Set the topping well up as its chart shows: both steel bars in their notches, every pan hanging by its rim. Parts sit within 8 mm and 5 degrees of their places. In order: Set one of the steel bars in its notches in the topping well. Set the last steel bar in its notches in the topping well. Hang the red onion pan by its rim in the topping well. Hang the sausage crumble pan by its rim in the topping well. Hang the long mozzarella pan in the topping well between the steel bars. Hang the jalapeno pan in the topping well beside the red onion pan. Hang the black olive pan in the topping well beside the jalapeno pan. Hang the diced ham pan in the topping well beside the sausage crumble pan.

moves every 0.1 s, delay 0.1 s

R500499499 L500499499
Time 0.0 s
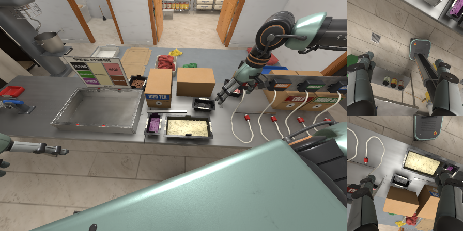C556 R562593335500600500405500469126t500425646i512574647m488574647e621522283 L399586268500600500595500531126t500575645i512426647m488426647e372514195

R500496498 L500497499
R501490498e501492500 L500490498e500492500
R501482499e501485500 L501481498e499485500
R501476499e499476500 L501475498e501475500
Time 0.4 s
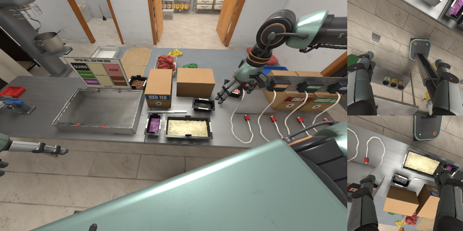C556 R562592335500600500405500469126t500425646i512574647m488574647e621521283 L399585268500600500595500531126t500575645i512426647m488426647e373513194

R500473498e498472499 L500474498e504471500
R500474498e498474499 L500475499e503473500
R500480499e500480501 L500480499e499480501
R501488499e502488503 L500487499e494490502
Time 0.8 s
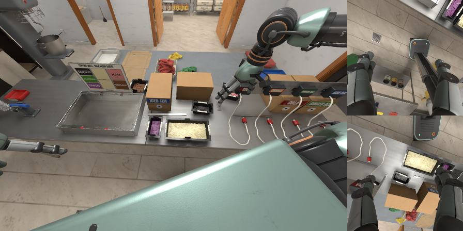C556 R562591335500600500405500469126t500425646i512574647m488574647e620520283 L399584268500600500595500531126t500575645i512426647m488426647e374512194

L500496499
R500499499
hold
hold
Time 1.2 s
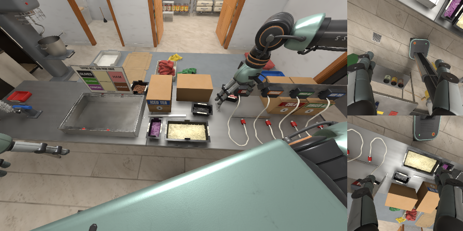C556 R562593335500600500405500469126t500425646i512574647m488574647e621521283 L399586268500600500595500531126t500575645i512426647m488426647e373514195

hold
R500499498
R497501497499499502500
R492504496498499505500
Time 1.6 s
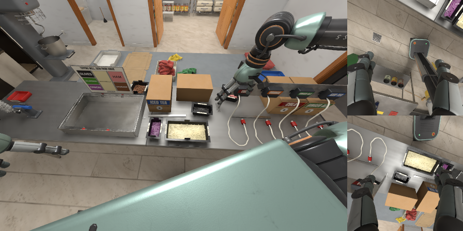C556 R561593335499600499405499468126t500425646i512574647m488574647e621521284 L399586268500600500595500531126t500575645i512426647m488426647e372514195

R484508494496498509500
R477512492494497514500
R471513489493497518500
R465513488493497521500
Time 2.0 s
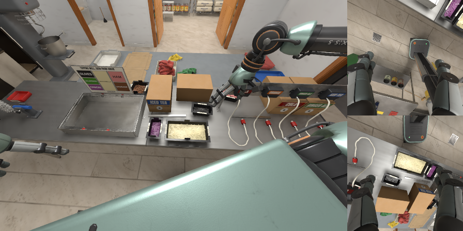C556 R552598332480598491409478466126t500425646i512574647m488574647e622527286 L399586268500600500595500531126t500575645i512426647m488426647e373514195

R461511487492498524500
R456508487491500528500
R453504490491503531500
R454499493492507532500
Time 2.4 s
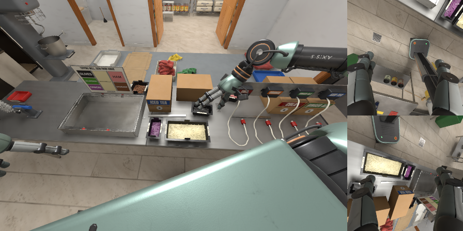C556 R530601327440577479428437473126t500425646i512574647m488574647e623535288 L399586268500600500595500531126t500575645i512426647m488426647e373514195

R456494497492511533500e506543500
R459490502492514533500e506537496
R467490509492519530500e502532496
R473490515490523527500e504535491
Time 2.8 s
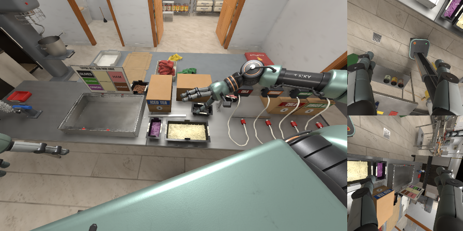C556 R514597328411544487457410492126t500425646i512574647m488574647e626552287 L399586268500600500595500531126t500575645i512426647m488426647e372513194

R482494521489527524500e503534489
R492502525487529519500e502533486
R502513527485531514500e502531483
R510524526482532510500e501531480
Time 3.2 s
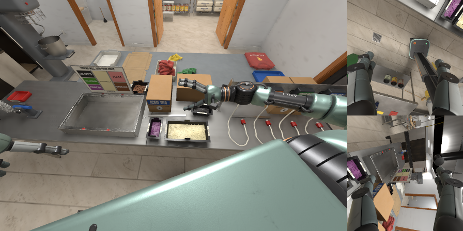C556 R510598340404517522488403522126t500425646i512574647m488574647e627566281 L399586268500600500595500531126t500575645i512426647m488426647e373514195

R518536521480531505500e501529478
R523547512477529500500
R525555501475526496500
R526560489473523494500
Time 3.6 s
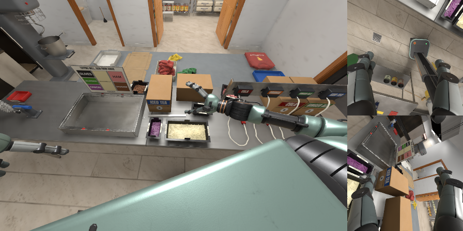C556 R519618347420528553506416554126t500425646i512574647m488574647e627577271 L399586268500600500595500531126t500575645i512426647m488426647e373513195

R524561477472519492500
R522562465470515491500
R519556456471510491500
R516550449471507492500
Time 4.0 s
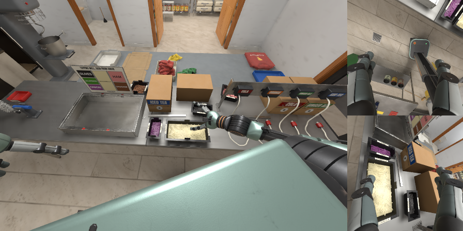C556 R529644334438560551514444582126t500425646i512574647m488574647e626585259 L399586269500600500595500531126t500575645i512426647m488426647e373513195

R511541446473504493500
R508534445475502495500
R505525447477500496500
R503518452480499497500
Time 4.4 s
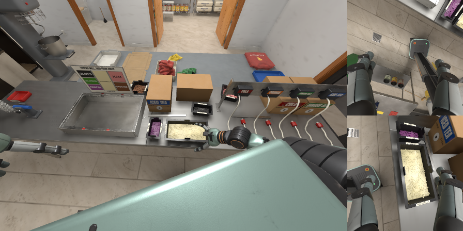C556 R533660310445579527514477596126t500425646i512574647m488574647e624588249 L399586269500600500595500531126t500575645i512426647m488426647e373513195

R501512459483498498500
R501508466486498499500
R500504474489498500500
R500502482493499500500
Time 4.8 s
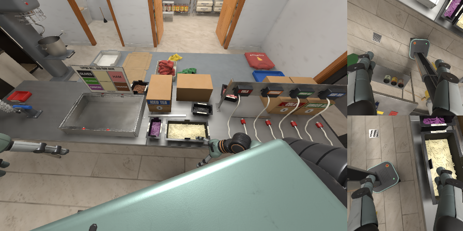C556 R533664295446584509512497599126t500425646i512574647m488574647e623589243 L399586269500600500595500531126t500575645i512426647m488426647e373513195

R500501491497500500500
R501500498499500500500
hold
hold
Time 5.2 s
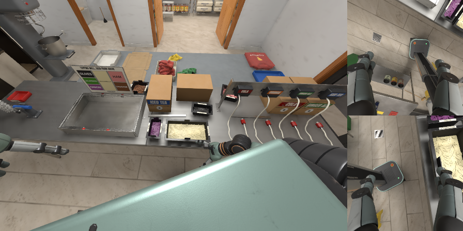C556 R533665293446584506511500599126t500425646i512574647m488574647e623589243 L399586269500600500595500531126t500575645i512426647m488426647e373513195

hold
hold
L502500499500499499500
L505501500500498497500
L508502501500497494500
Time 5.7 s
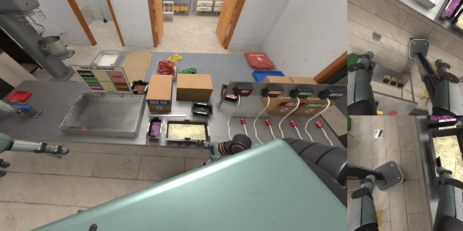C556 R533665293446584506511500599126t500425646i512574647m488574647e623589243 L400586269502600500594498533126t500575645i512426647m488426647e373513195

L512503503500496492500
L515503504500494490500
L519503505500491487500
L522503507499490484500
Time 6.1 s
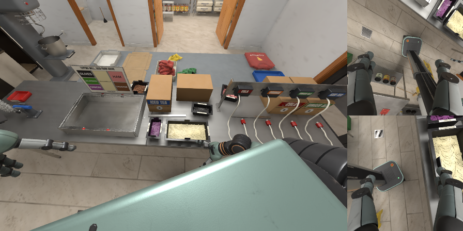C556 R533665293446584506511500599126t500425646i512574647m488574647e623589243 L407588271517599501590484541126t500575645i512426647m488426647e370517196

L523502508498488482500
L525500510498486480500
L528497513498484478500
L527495515496482476500
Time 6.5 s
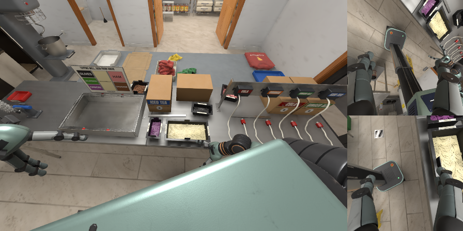C556 R533665293446584506511500599126t500425646i512574647m488574647e623589243 L419587276547588505568460561126t500575645i512426647m488426647e367522199

L526493517494481474500
L525490521493478471500
L521487524491476470500
L515485527488474469500
